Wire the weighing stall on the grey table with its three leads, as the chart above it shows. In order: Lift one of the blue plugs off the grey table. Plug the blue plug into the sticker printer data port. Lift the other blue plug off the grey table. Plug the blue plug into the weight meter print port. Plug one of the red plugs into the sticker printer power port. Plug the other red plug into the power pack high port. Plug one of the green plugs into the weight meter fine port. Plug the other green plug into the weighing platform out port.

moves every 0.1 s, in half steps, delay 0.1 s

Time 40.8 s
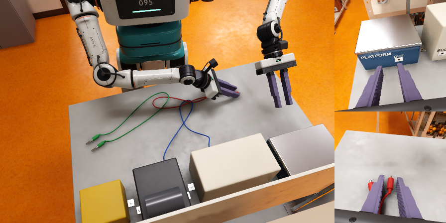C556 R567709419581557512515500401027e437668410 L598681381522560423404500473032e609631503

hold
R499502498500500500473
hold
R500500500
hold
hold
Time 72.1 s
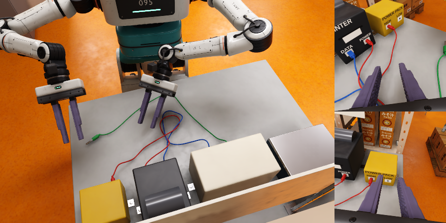C556 R424661339522557421404500473031e347636432 L470691370465560428410501544039e565628412

L390504521500532500500
L392506520500532500505
L399514522501532502500
L411522519501528502500
L444536512500516500500
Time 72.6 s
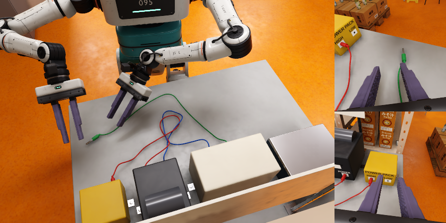C556 R424661339522557421404500473031e347636432 L440693375445560442428501569044e548629407

L478542505500506500500
L496528502
hold
hold
hold
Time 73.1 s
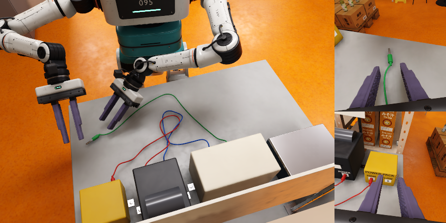C556 R424661339522557421404500473031e347636432 L432701377441560446433501574044e543634406

L488502486500500500494
L472504473500500500483
L456506462
L451512460
L463526468
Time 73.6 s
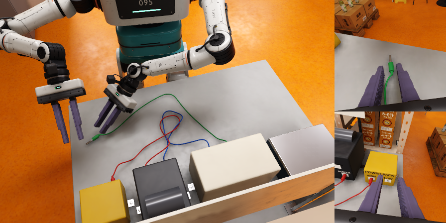C556 R424661339522557421404500473031e347636432 L425702370441560446433501574027e537634406

L479536480
L492530490
L499516498
L500508500
hold
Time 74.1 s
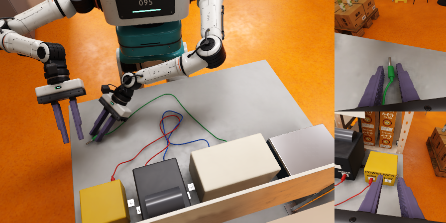C556 R424661339522557421404500473031e347636432 L421708367441560446433501574027e530639407

hold
L501500502500500500473
hold
hold
hold
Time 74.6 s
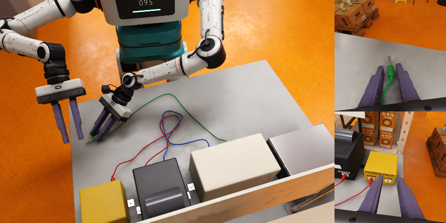C556 R424661339522557421404500473031e347636432 L421709367441560446433501574020e530639407

hold
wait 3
L500478500
L506456500500498500500
L538454502500492500500
L571464504501486502500
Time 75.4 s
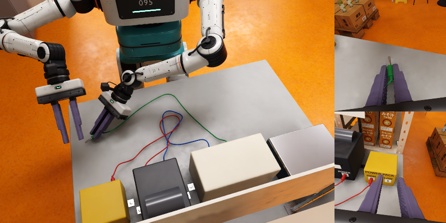C556 R424661338522557421404500473031e347636432 L422704367441560446433501574013e531636406

L595478504501484502500
L606488504500480500500
L610492505499478498500
L611492507500478500500
L611492507500478500500
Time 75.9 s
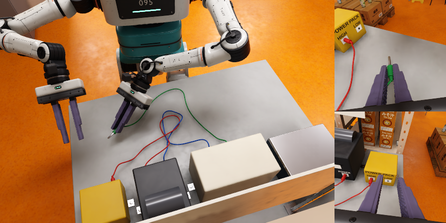C556 R424661338522557421404500473031e347636432 L447698368450559437421500562013e551632408

L613494506502478499500
L613494506501478497500
L611494507499480498500
L611494508500480500500
L613496508500478500500
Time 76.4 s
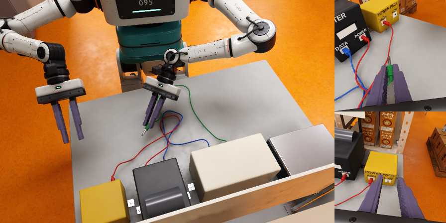C556 R424661338522557421404500473031e347636432 L477696371464560428411500545013e573631416

L613496508500478500500
L611496507500478500500
L611498507502478499500e561486564
L611498508499478498500
L611498508499478498500
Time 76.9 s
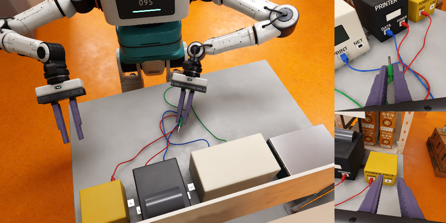C556 R424661338522557421404500473031e347636432 L508694373478560423404499527013e593629433

L611498508500478500500
L611500508500478500500
L610500509500480500500
L611500508502480499500
L612502510501478497500
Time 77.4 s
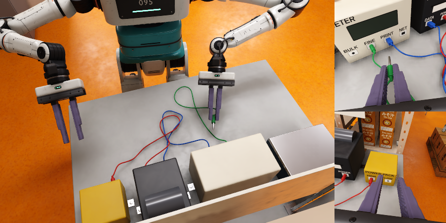C556 R424661339522557421404500473031e347636432 L542694376496560420400499505013e609628464

L612502510499478498500
L612502510500478500500
L612502510500478500500
L610500509499478498500
L605504509500480500500
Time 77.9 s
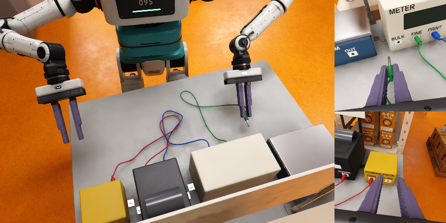C556 R424661339522557421404500473031e347636432 L570694378511560421401500487013e612628483

L597510504500482500500
L571522484499488498500
L543534467499492498500
L522526465
L511510474
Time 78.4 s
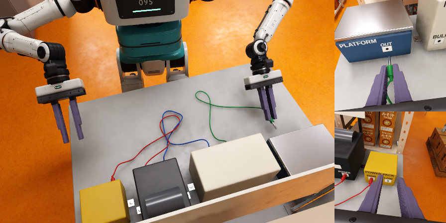C556 R424661339522557421404500473031e347636432 L592699376522559423404500473013e611628488

L503502486
hold
hold
hold
L503500490501502502500
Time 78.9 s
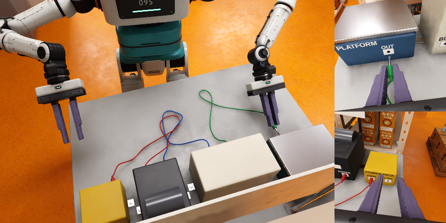C556 R424661338522557421404500473031e347636432 L593701372522559423404500473013e611628484

L505498481
L505498481
L507500484
L506500483
L505500481
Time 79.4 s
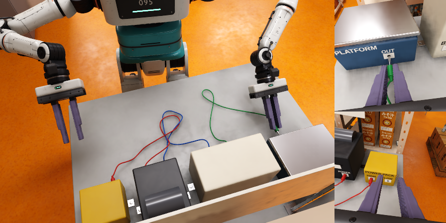C556 R424661339522557421404500473031e347636432 L594700368521560423404500473013e611628481

L504500479
L506500478
L507498475
L508498473
L509496470
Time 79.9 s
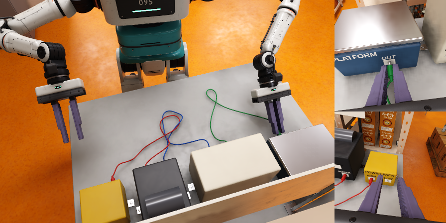C556 R424661339522557421404500473031e347636432 L596701364521561424404500473012e611628476

L511496463
hold
hold
L505496485
hold
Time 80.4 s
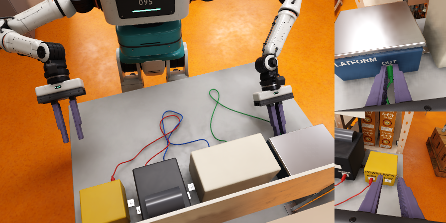C556 R424661339522557421404500473031e347636432 L597701360521561424404500473012e611628474

hold
L502496495
L499496503
L500496504
hold
hold
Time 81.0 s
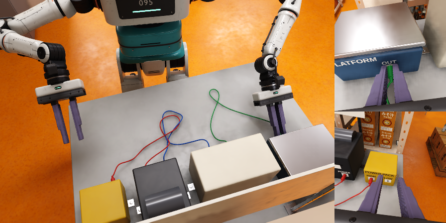C556 R424661338522557421404500473031e347636432 L597701361521560423404500473013e611628475

L498498501500500500515
L499498498500500500520
hold
hold
hold
L501498502
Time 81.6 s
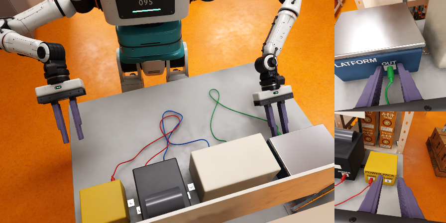C556 R424661339522557421404500473031e347636432 L597700360521560423404500473032e611628474

L497488514
L492476527
L489462541
L487454548500500500511
L485450554
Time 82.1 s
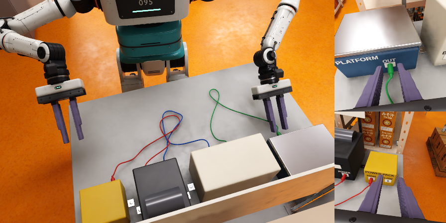C556 R424661338522557421404500473031e347636432 L595695366521560423404500473032e611628481

L485448558500500500528
L484444561e489510578
L482444561500500500532e486516577
L484452552
L488464539
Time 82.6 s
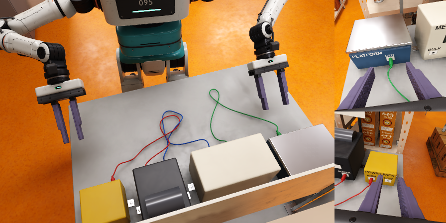C556 R424661339522557421404500473031e347636432 L591681382521560423404500473070e609629501

L494480522
hold
hold
hold
hold
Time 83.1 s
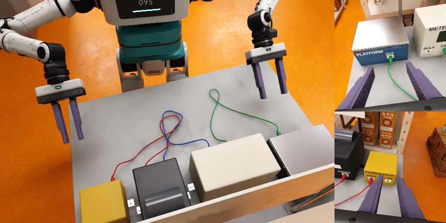C556 R424661338522557421404500473031e347636432 L589676388521560423404500473070e607630507

hold
hold
hold
hold
hold
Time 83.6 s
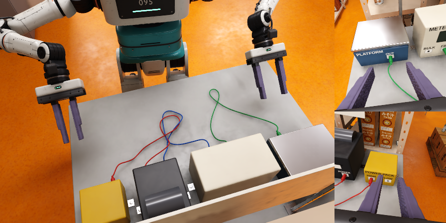C556 R424661339522557421404500473031e347636432 L589676388521560423404500473070e608630507

hold
hold
hold
hold
hold
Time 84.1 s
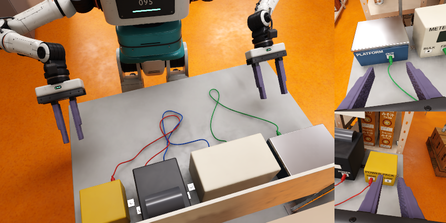C556 R424661339522557421404500473031e347636432 L589676388521560423404500473070e608630507

done
